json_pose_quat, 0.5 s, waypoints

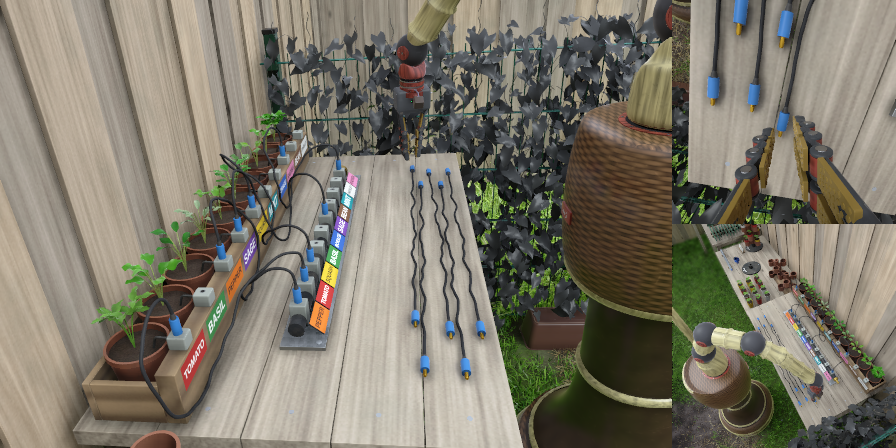R 509 -424 63, 1 -7 -100, 97 24 0, 22. Base. Camera 524 1026 579, 13 -88 -45, -99 -11 -7
{"arm": {"position": [0.509, -0.424, 0.063], "rotation": [0.026, 0.616, 0.787, -0.023], "gripper": 0.022}, "base": [0.000, 0.000, 0.000]}

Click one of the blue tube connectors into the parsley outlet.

{"arm": {"position": [0.508, -0.408, 0.019], "rotation": [0.023, 0.709, 0.704, -0.024]}}
